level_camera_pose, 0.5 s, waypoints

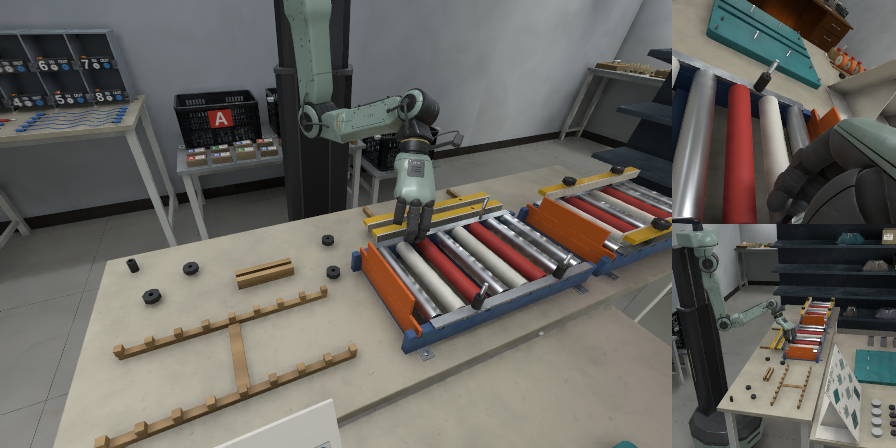R 181 409 544, -2 100 -2, -13 -2 -99, 27, tips 19 33 149, 31 79 150, 8 79 150, -13 48 78. Base. Camera 487, 1 59 81, 100 -2 0
R545602386498600498487498401027t500500500i500500500m500500500r500500500 B500500500

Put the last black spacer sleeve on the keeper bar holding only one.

R545589386498600498487498401027r500500501
